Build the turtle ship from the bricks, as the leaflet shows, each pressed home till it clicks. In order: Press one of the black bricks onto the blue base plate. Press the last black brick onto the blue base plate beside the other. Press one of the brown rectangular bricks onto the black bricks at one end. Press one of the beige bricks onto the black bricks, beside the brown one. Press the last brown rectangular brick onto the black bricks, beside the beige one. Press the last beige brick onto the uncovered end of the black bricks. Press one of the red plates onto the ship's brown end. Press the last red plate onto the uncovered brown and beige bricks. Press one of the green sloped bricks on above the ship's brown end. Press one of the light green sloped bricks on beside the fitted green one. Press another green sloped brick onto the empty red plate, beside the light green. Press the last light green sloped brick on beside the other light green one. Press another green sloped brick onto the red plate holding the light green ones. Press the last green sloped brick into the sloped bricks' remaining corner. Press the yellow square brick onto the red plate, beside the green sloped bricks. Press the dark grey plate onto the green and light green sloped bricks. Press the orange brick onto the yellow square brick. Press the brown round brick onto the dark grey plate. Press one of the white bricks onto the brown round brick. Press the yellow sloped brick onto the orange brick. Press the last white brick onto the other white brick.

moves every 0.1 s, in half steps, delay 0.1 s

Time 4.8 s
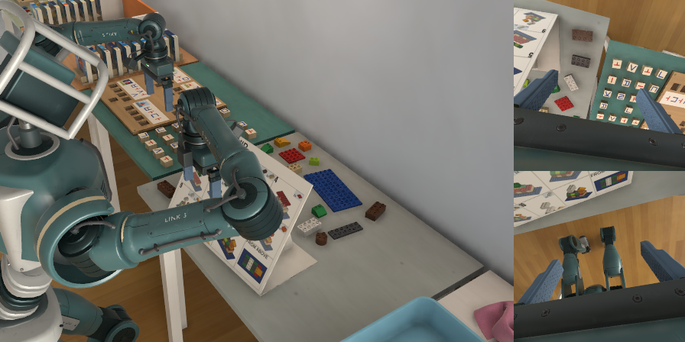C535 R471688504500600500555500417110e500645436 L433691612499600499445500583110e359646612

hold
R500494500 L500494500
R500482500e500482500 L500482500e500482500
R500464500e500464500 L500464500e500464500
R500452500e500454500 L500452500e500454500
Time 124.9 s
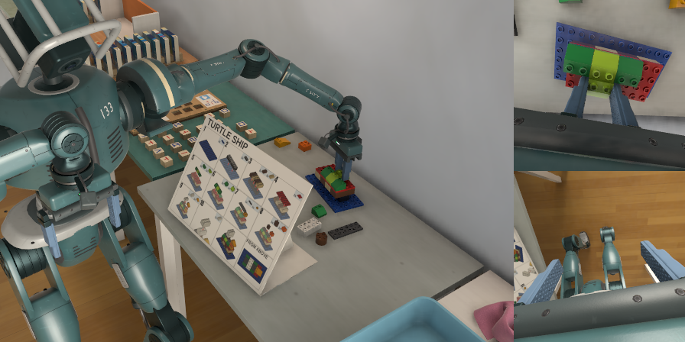C535 R425671446500600500428500431110e363628406 L564742597499600500462500592030e497656611

L500510500
L500514500
L500520500
L500522500
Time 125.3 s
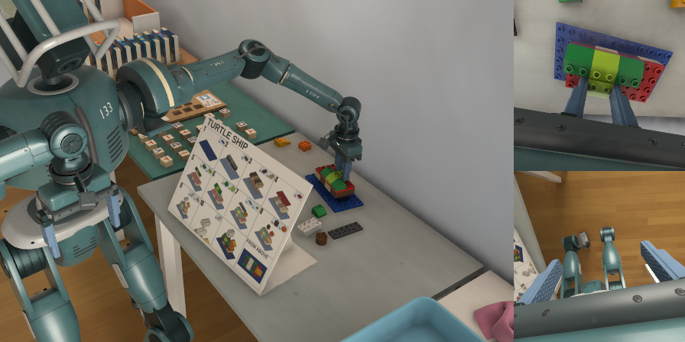C535 R424671446500600500428500431110e363628406 L564742597500600500462500592030e498656611

L500524500
L500526500
L500528500
hold
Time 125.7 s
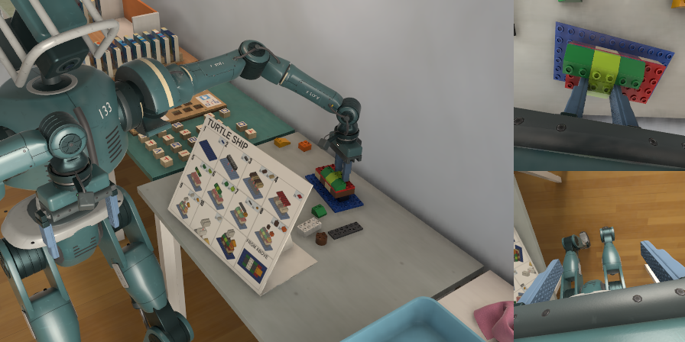C535 R424671446501600500428500431110e363628406 L564743597500600500461500592030e498656610

hold
L500516500
L500506500
L500502500
L500500500501502502510
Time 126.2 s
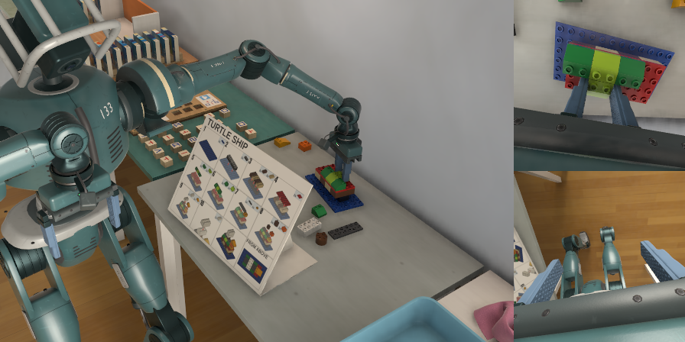C535 R425671446500600500427500431110e363628406 L564743597500600500462500592030e498656611

L500500500501502502509
hold
hold
L500496500
L500484500
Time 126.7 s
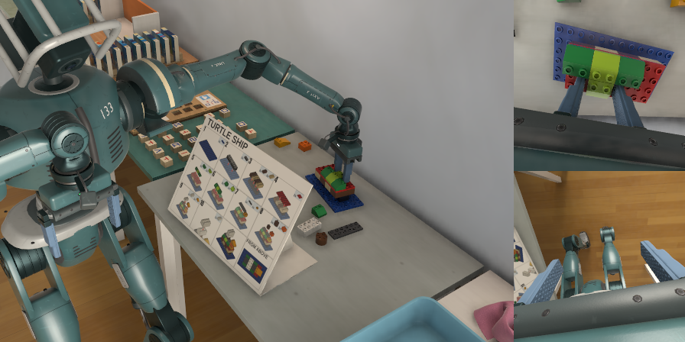C535 R425671446500600500428500431110e363628406 L564743597499600500462499593039e498656611

L497470497500498500500
L488460486
L476456473500496500483
L460464450500490500500
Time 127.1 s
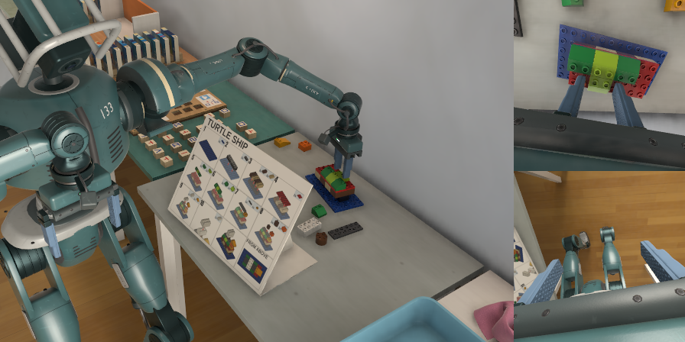C535 R425671446500600500428500431110e363628406 L563736595499600500461500592039e495653614

L444482429500486500500
L437510422500484500500
L440534425499484498500e497506505
L456552446500484500500e506512495
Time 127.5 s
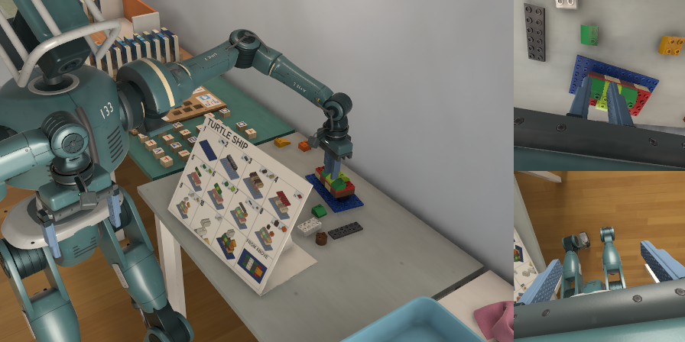C535 R425671446500600500428500431110e363628406 L552733582500600500453500588022e492650616

L473558463500486500500
L484558482500486500500
L493548492497488500500
L499532498500492500500
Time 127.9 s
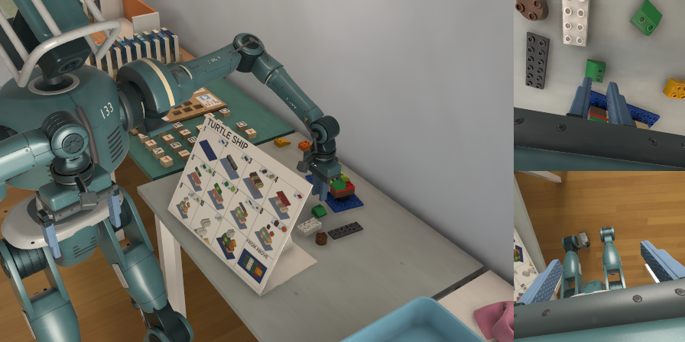C535 R425671446500600500428500431110e363628406 L545745573500600500444500583022e494653614

L500518500
L501508502
hold
hold
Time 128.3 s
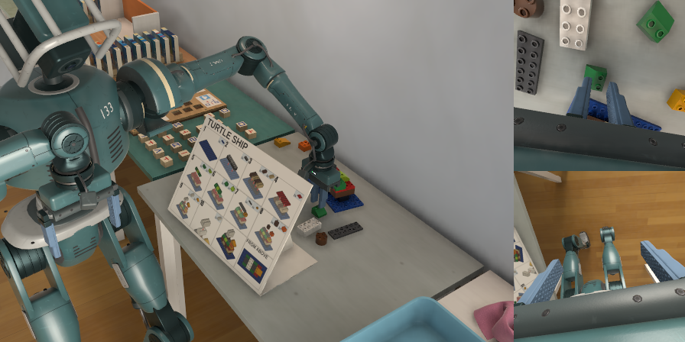C535 R425671446500600500428500431110e363628406 L545750573500600501441500581022e496654613

hold
L500506500
L500512500
L500514500
L500510500
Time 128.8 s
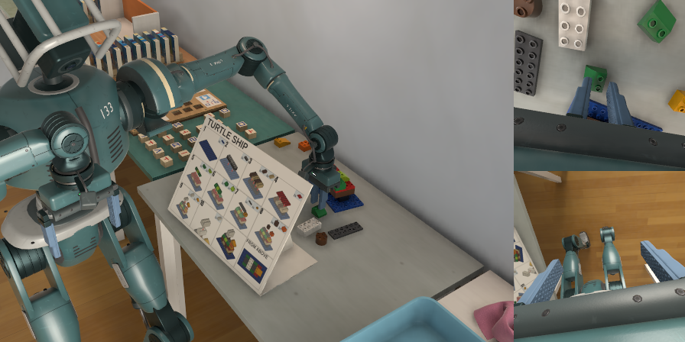C535 R425671446500600500428500431110e363628406 L545751573500600501441500581022e496655612

hold
hold
L500500500498500501478
hold
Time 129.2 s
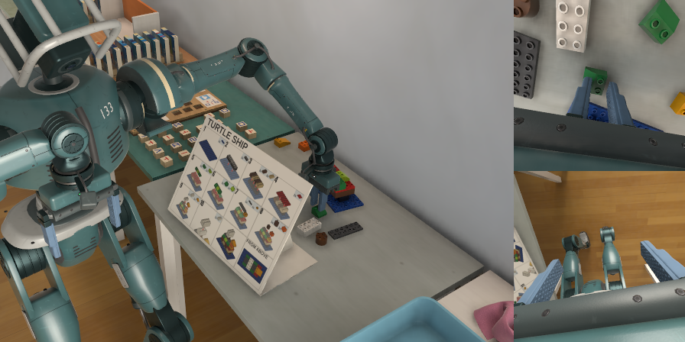C535 R425671446500600500428500431110e363628406 L545752573500600501441500581022e496655612

hold
hold
hold
hold
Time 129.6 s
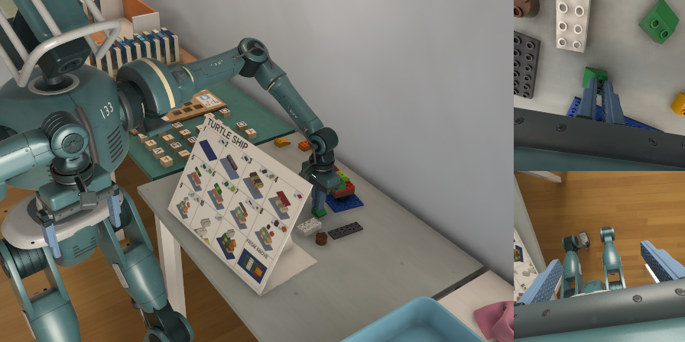C535 R425671446500600500428500431110e363628406 L545752573499600500441500581008e496655612

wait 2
L500484500500496500500
L500464500500490500500
L500434500500470500500
L500416503500448500500
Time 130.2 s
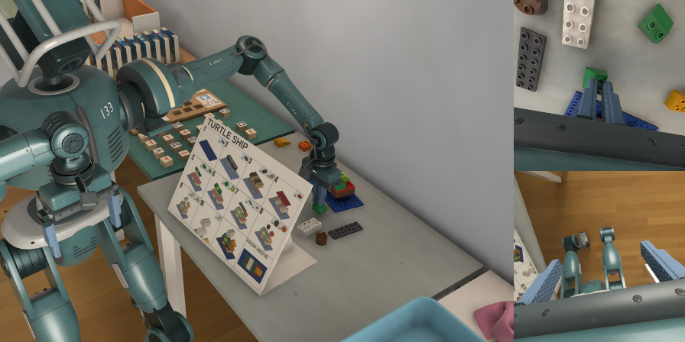C535 R425671446500600500428500431110e363628406 L545747573499600500436500577008e495654613

L507418508500434500500
L519434516500428500500
L543444531500426500500
L563454546500424500500
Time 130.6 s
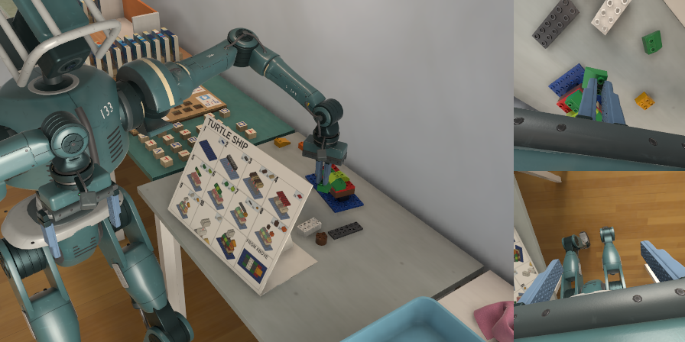C535 R425671446500600500428500431110e363628406 L548731576500600500407500537008e491650617

L570478553500424500500
L569502552500426500500
L554520541500434500500
L536528527500444500500
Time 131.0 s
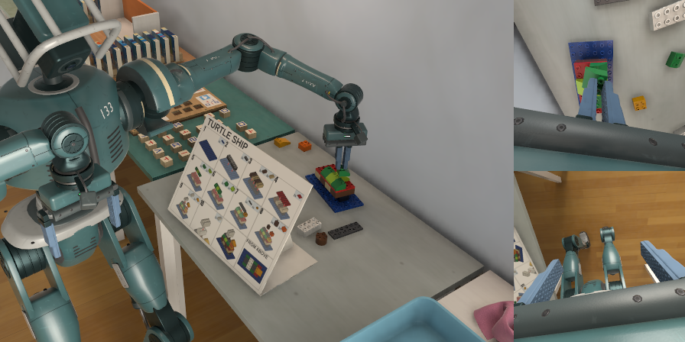C535 R425671446500600500428500431110e363628406 L563727587499600500401499483008e494652614

L517526514502464499500
L507518505502484499500
L500510500
hold
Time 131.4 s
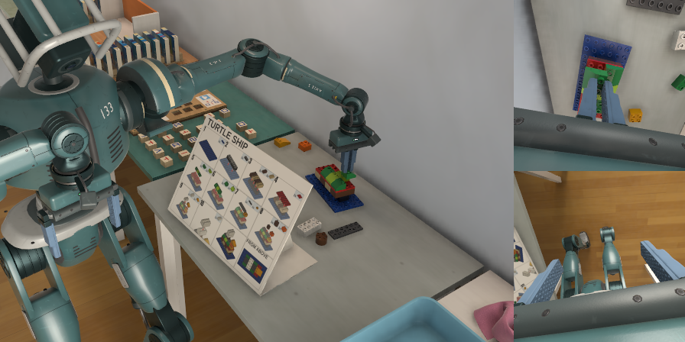C535 R425671446500600500428500431110e363628406 L566732589500600500408500461008e498655611

L500500500
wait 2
L503502497
L506506498498500501500
L504516499
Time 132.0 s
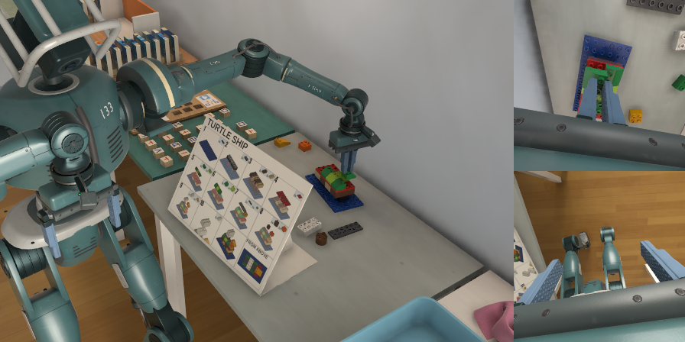C535 R425671446500600500428500431110e363628406 L566732589500600500408500462008e498655611

L500522500
L500522500
L500518500
L497512500
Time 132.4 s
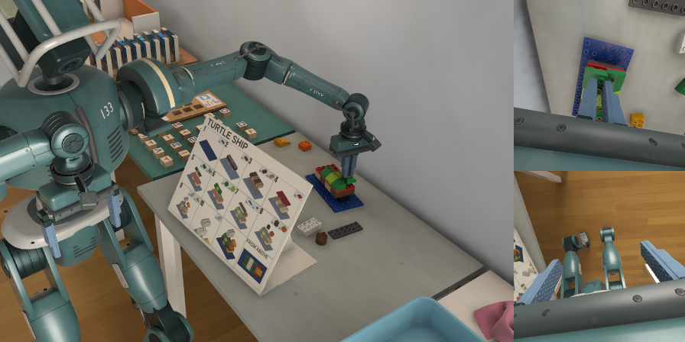C535 R425671446500600500428500431110e363628406 L567736589499600500408499461008e499656609

L496508501
L497504503
L498504501
L500504500
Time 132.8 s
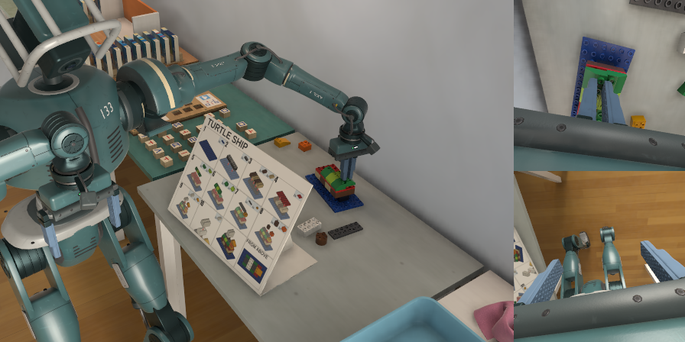C535 R425671446500600500428500431110e363628406 L566738589499600500408499462008e499657609

L500506500
hold
hold
L499504498500500500510
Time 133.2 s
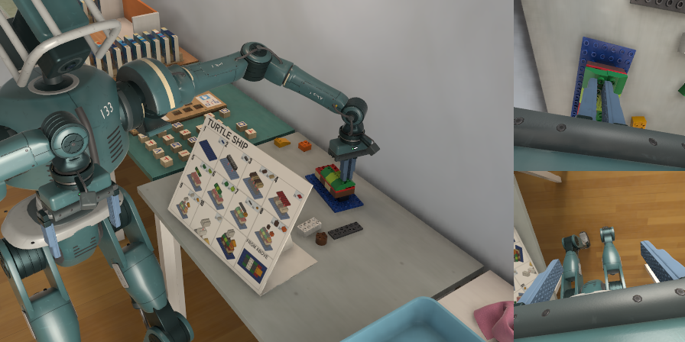C535 R425671446500600500428500431110e363628406 L566739589499600500408499462008e499657609

L499504498500500500506
hold
hold
L501502502
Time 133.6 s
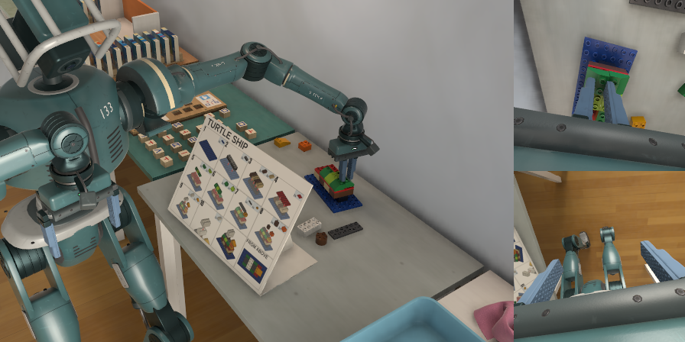C535 R425671446500600500428500431110e363628406 L566739589499600500408499462014e499657609

L501496502
L501490502
L500486500
L500488500500500500485
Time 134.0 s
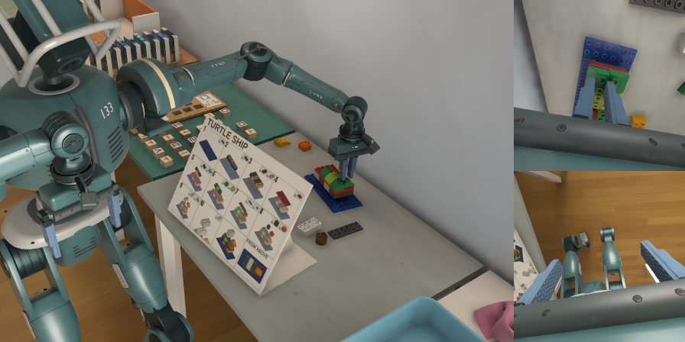C535 R425671446500600500428500431110e363628406 L566737589499600500408499462014e499656609

L507494502
L512498505
hold
L504502502
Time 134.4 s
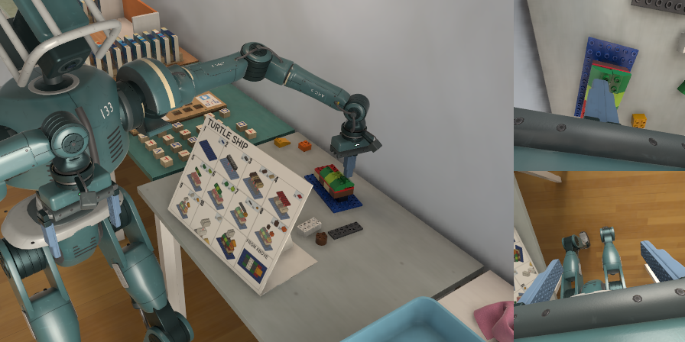C535 R425671446500600500428500431110e363628406 L568736590499600500408499461000e499657609

L500504500
L500508500
L500512500
L500514500
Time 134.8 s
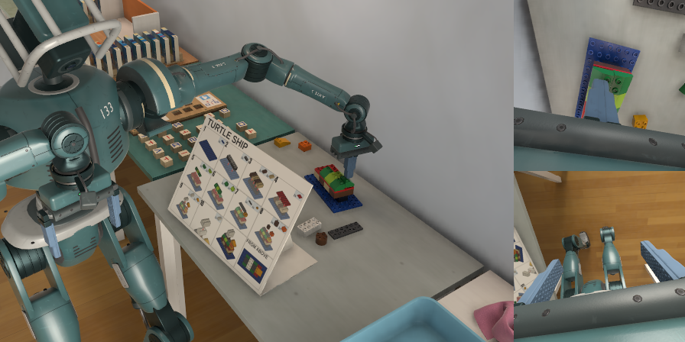C535 R425671446500600500428500431110e363628406 L568737590499600500408499462000e500657608

L500514500
L500518500
L500520500
L501520502
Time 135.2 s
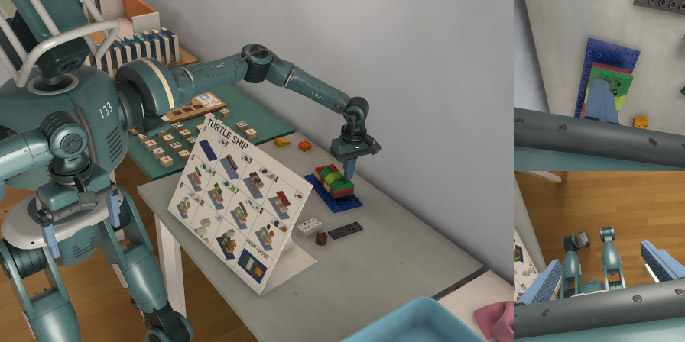C535 R424671446500600500428500431110e363628406 L568739590499600499408499461000e500658608

hold
hold
hold
L500512500502502499500
L498502501
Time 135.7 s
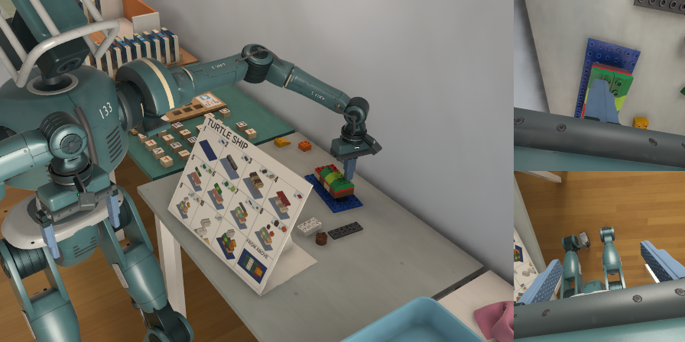C535 R424671446500600500428500431110e363628406 L568739590499600499408499461000e500658608

L494490500
L483476493500500500522
L455468481500504500500
L426472469500508500500e459470544
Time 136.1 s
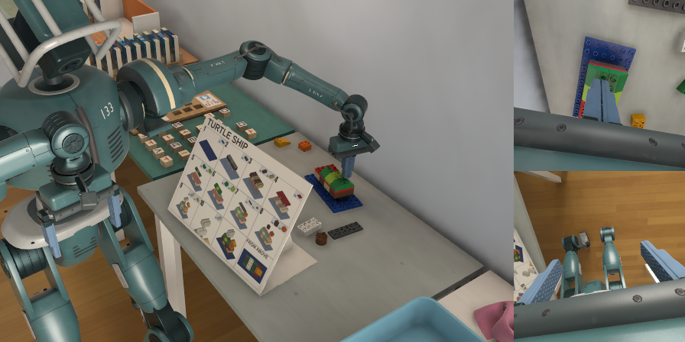C535 R425671446500600500428500431110e363628406 L565736588500600500407499462004e499656610

L406482462500510500500e447468546
L402496458500512500500e455474537
L401524459500512500500
L405550458500512500500
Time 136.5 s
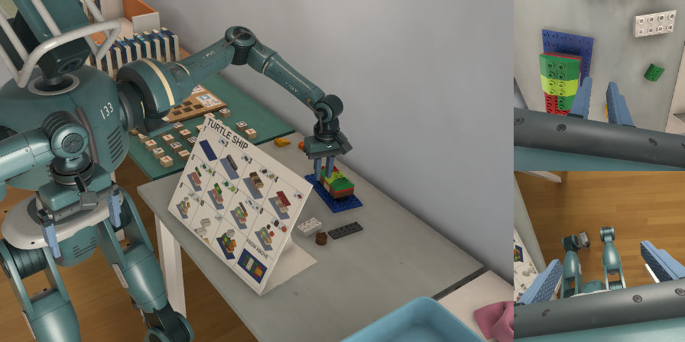C535 R425671446500600500428500431110e363628406 L546733580500600500405500470022e489649618

L405562461500512500500
L413558464498512501500
L433546471498510501500
L455534478500508500500
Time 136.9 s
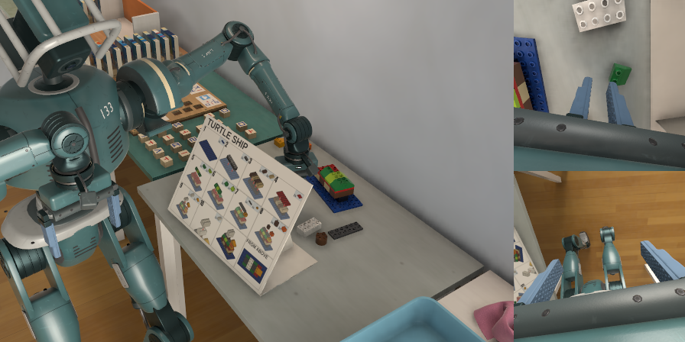C535 R425671446500600500428500431110e363628406 L526745572500600500402500478022e486647620

L477524488
L492518497500502500500
hold
hold
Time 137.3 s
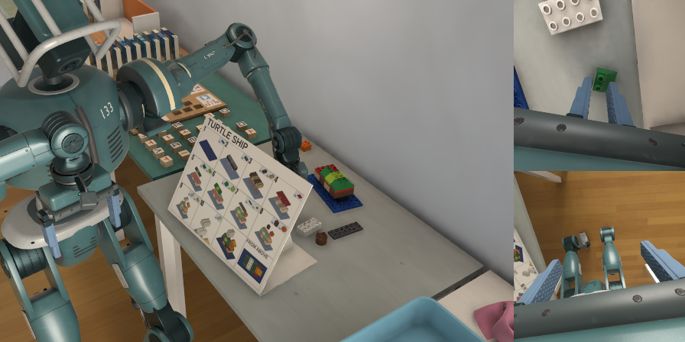C535 R425671446500600500428500431110e363628406 L522750570500600500402500481022e488648619

L500500500
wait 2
L498506501
L498512501
L498512501
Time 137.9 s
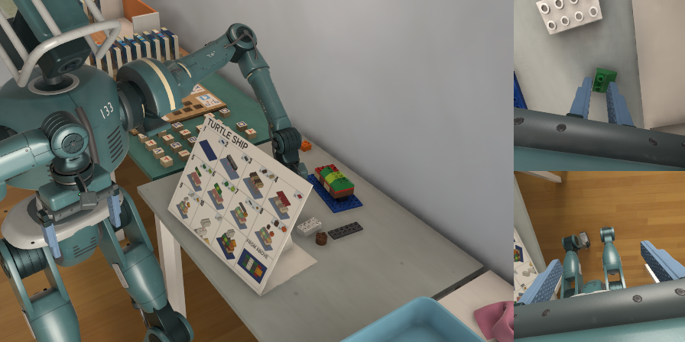C535 R425671446500600500428500431110e363628406 L521751571500600500402500481022e488648619

L500508500
hold
hold
L500500500500502500478
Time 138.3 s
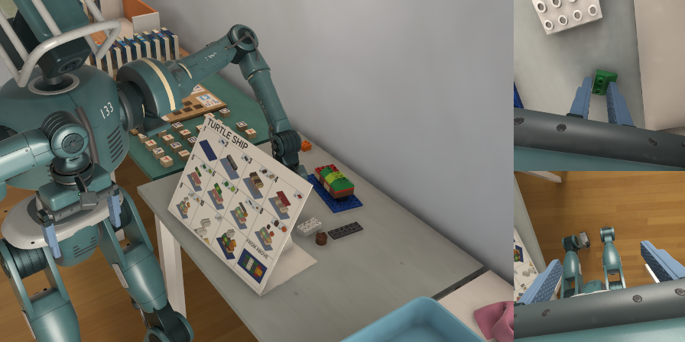C535 R425671446500600500428500431110e363628406 L521752571500600500402500481022e489648618

hold
hold
hold
hold
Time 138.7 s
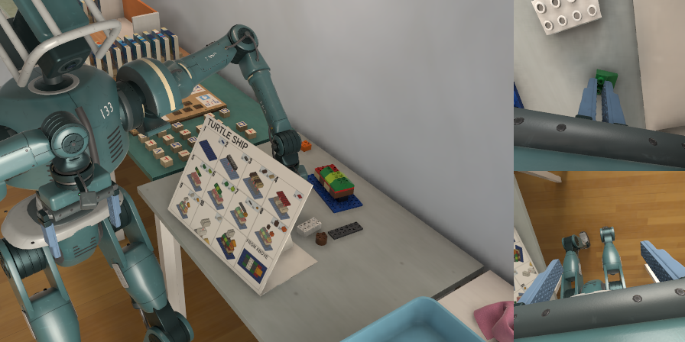C535 R425671446500600500428500431110e363628406 L521752571500600500402500482008e489648618

hold
L503488503500498500500
L507478508500494500500
L517468517498480501500
L529460525498466501500
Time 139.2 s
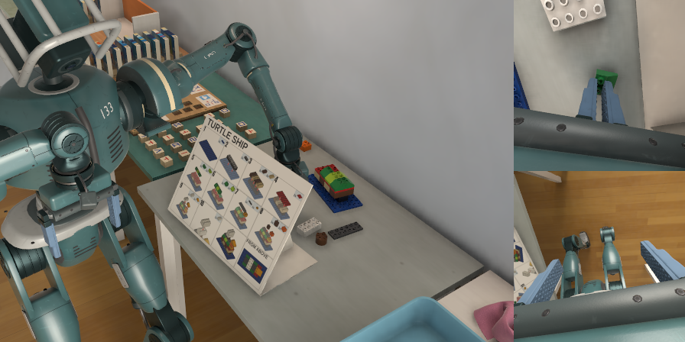C535 R425671446500600500428500431110e363628406 L523748572500600500403500476008e487647619

L537456531500446500500e479492513
L539454533500428500500e479494513
L537454534500414500500e481494511
L537454534500408500500e488498508
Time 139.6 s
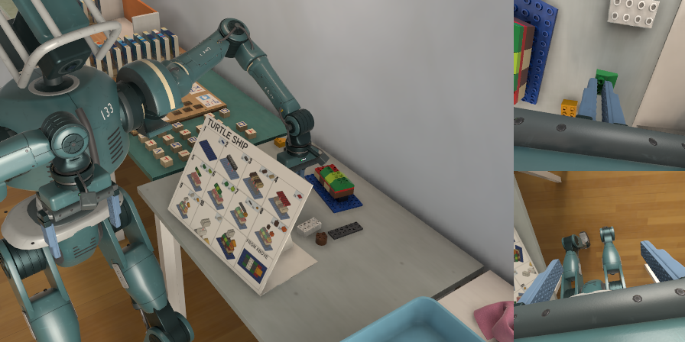C535 R425671446500600500428500431110e363628406 L530739578500600500421500438008e484645622

L535458531500406500500
L532460528500406500500
L529464528500404500500
L527468525500406500500
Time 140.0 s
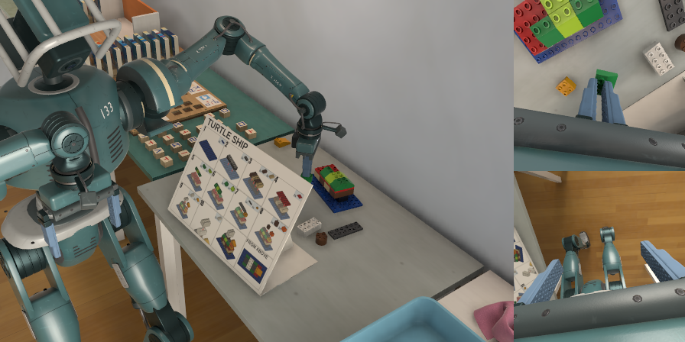C535 R425671446500600500428500431110e363628406 L538729585500600500489500401008e481644623

L524476522500406500500
L523482520500404500500e500502500
L527492522500404500500e504508499
L531498526500404500500e512512495
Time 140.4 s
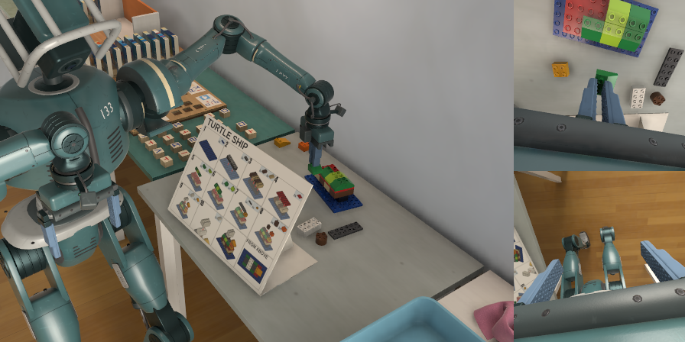C535 R425671446500600500427500431110e363628406 L543726589500600500548500412008e481643623

L536504530500406500500
L540506534499406498500
L541508536499406498500
L540510534500406500500
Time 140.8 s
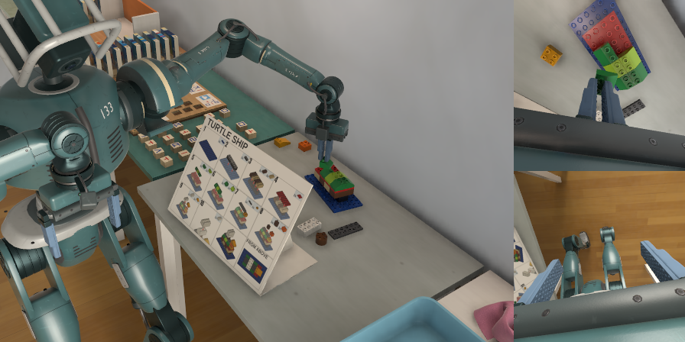C535 R425671446500600500428500431110e363628406 L552727597500600500596500473008e485646621

L536512530500414500500
L529514525500424500500
L521516519500442500500
L516516515500460500500
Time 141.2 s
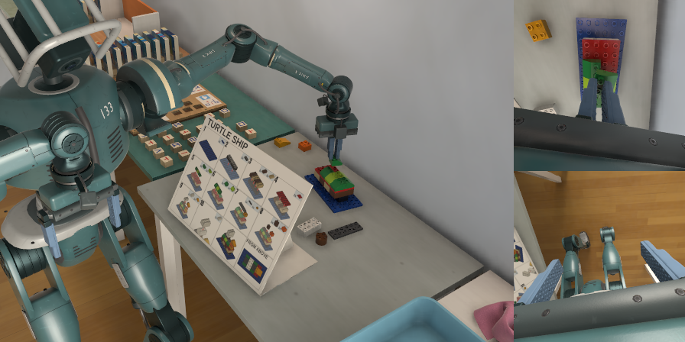C535 R425671446500600500428500431110e363628406 L559730603500600500596500528008e490648618

L508516509500478500500
L503514503500490500500
hold
hold
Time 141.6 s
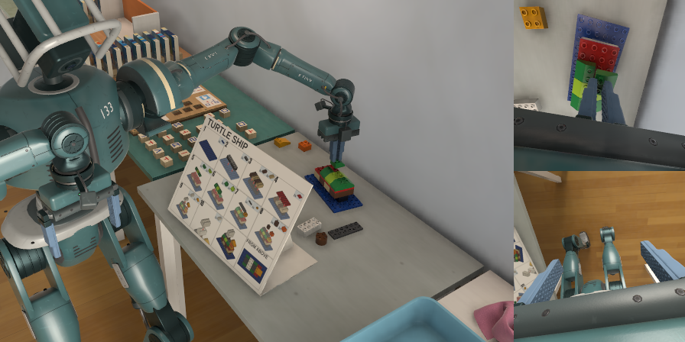C535 R425671446500600500427500431110e363628406 L560732604500600500592500538008e491649617

hold
L500502500
L500506500
L500516500
L500522500501502502500
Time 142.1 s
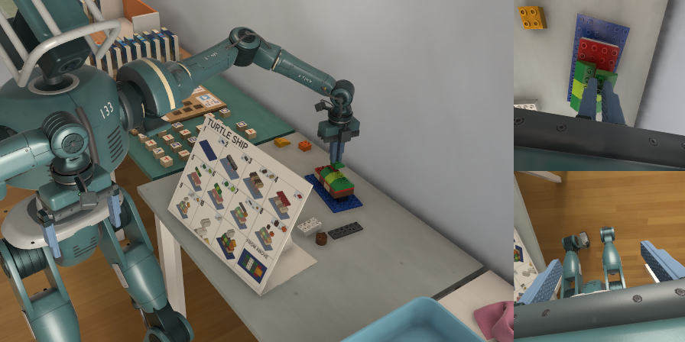C535 R425671446500600500428500431110e363628406 L560733604500600500592500538008e491649616

L500522500
L500518500500500500500
L499512498
L496506495
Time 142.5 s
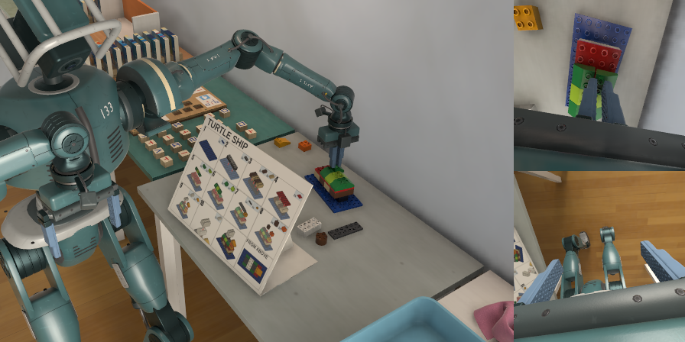C535 R425671446500600500428500431110e363628406 L560738604499600500593501538008e493651615

L499504496
hold
L500506500
L500508500
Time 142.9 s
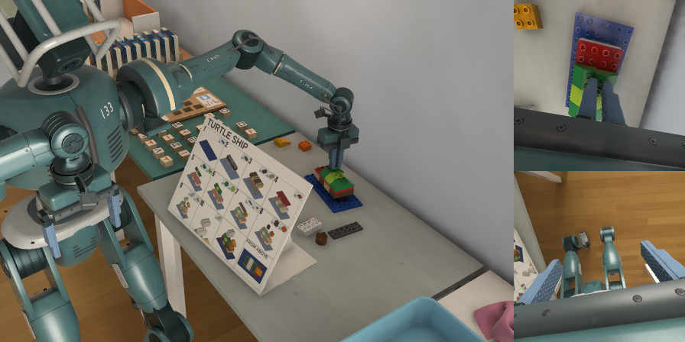C535 R425671446500600500428500431110e363628406 L559739603499600500593501538008e493651615

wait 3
L500502500
hold
L500500500
L500500500500500500510
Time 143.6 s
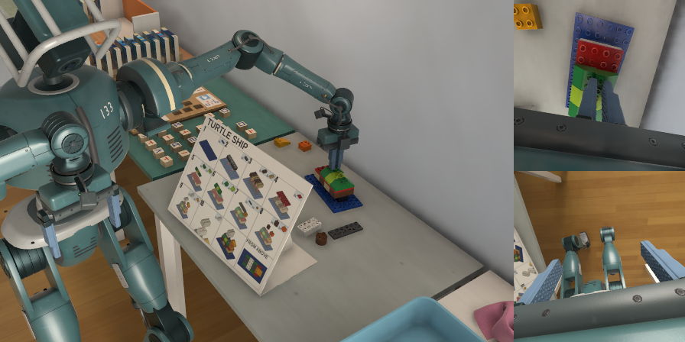C535 R425671446500600500428500431110e363628406 L559739603499600500593501538008e493651615

L500500500500500500506
hold
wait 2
L500494500
L500490500
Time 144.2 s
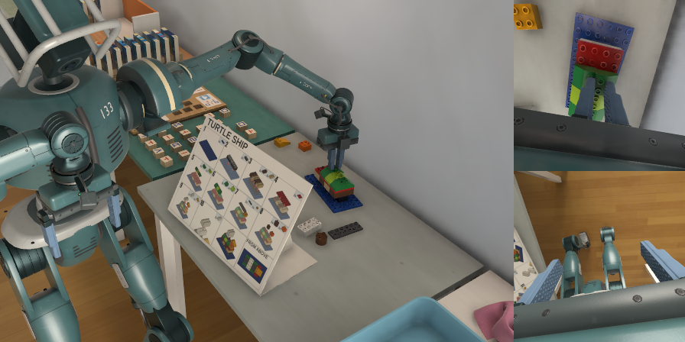C535 R425671446500600500428500431110e363628406 L559739603499600500593501538014e493651615

L500488500
L502490499500500500485
L507494502
L511498506
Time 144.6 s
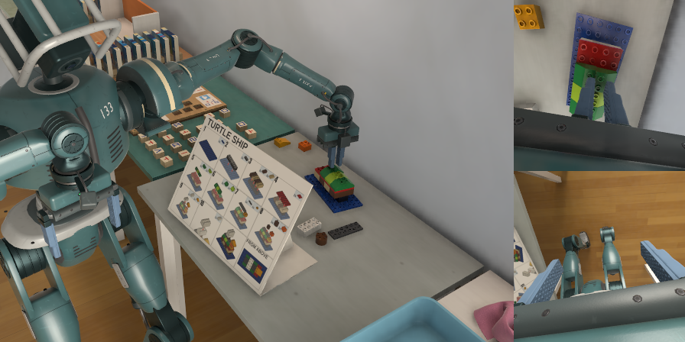C535 R425671446500600500428500431110e363628406 L560736603499600500593501538006e493650615

hold
L503502500
L502504499
L500508500
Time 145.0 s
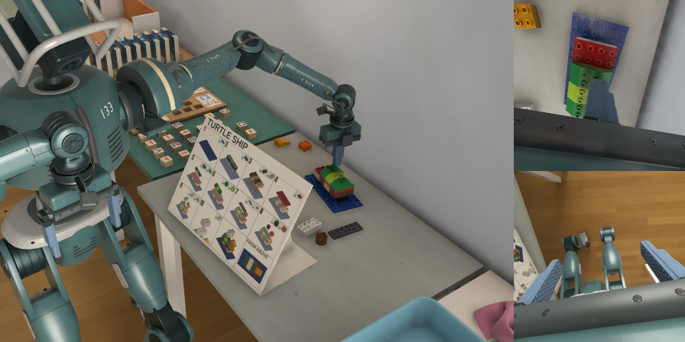C535 R425671446500600500428500431110e363628406 L561736604499600500593501538000e493651615

L500512500
L500514500
L498514501
L498516501
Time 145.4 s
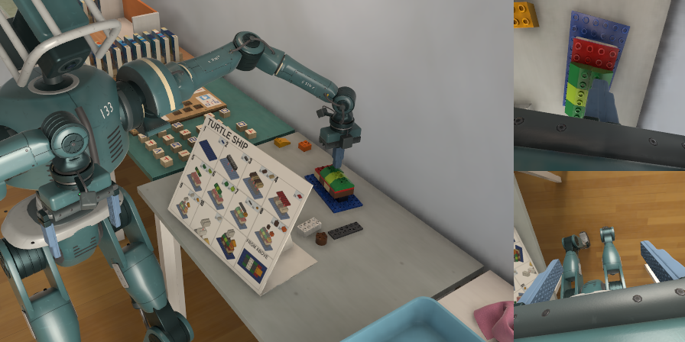C535 R425671446500600500428500431110e363628406 L561738604500600500593500538000e494652614

L501520502
L500518500
L498518501
hold
